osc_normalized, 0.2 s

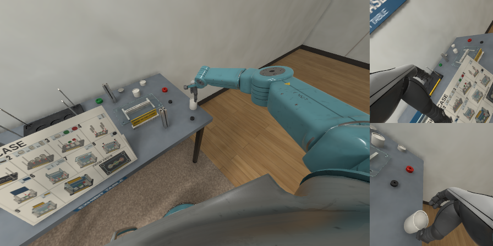R 685 -289 883, 0 0 -100, 98 -21 0, 69, tips 15 5 124, 24 89 126, 6 88 125. L 423 377 1213, 0 0 -100, -100 0 0, 96, tips 15 12 123, 21 -106 124, 4 -106 125. Base. Head -20 52. Camera 128 -26 1388, 58 -21 -79, -34 -94 0

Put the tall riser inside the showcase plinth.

[0.004, -0.009, -0.100, 0.000, 0.000, 0.000, -0.44, 0.000, 0.000, 0.000, 0.000, 0.000, 0.000, 0.000, 0.000, 0.000, 0.000, 0.000, 0.000, 0.000, 0.000, 0.000, -1.00, 0.000, 0.000, 0.000, 0.000, 0.000, 0.000, 0.000, 0.000, 0.000, 0.000, 0.000, 0.000, 0.000, 0.000]
